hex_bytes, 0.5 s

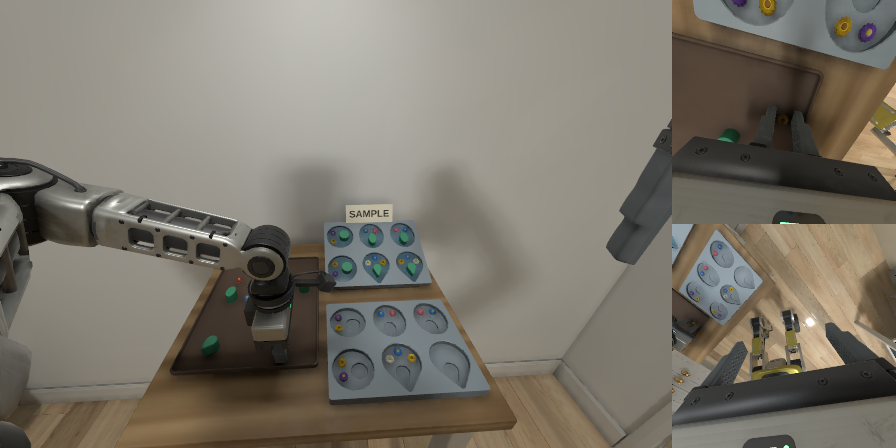R 258 97 120, 0 100 0, 90 0 -44, 110. L -97 413 286, 0 100 0, 6 0 -100, 23. Base. Camera 430, 0 49 87, 100 0 0

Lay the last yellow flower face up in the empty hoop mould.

800800800800800800000800800800800800800E1B800800800
